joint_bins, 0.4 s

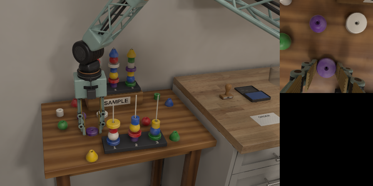R joints -38 63 76 0 41 43, 770 585 28, 0 0 -100, -7 -100 0, 52. Torso joints 253. Base. Camera -197 729 720, 83 -30 -47, -31 -95 5

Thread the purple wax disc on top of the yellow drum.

128 124 130 128 129 128 66 128 128 128 128
